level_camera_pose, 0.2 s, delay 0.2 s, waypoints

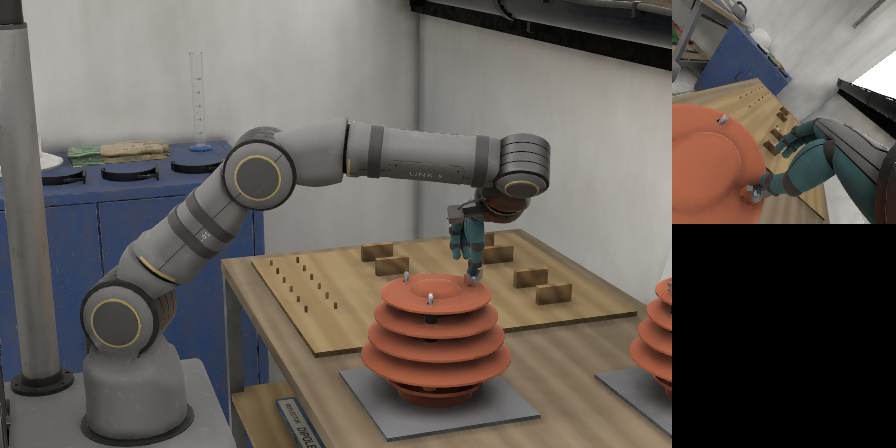R 173 451 1352, -5 98 20, -22 -20 95, 35, tips 16 15 105, 20 63 105, 6 63 106. Base. Camera 628, 0 28 96, 100 1 0
R543613588495598520478480595035t500500500i500500500m500500500 B500500500

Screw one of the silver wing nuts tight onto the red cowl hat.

R545613581492598519462479590033t496502499m500500499
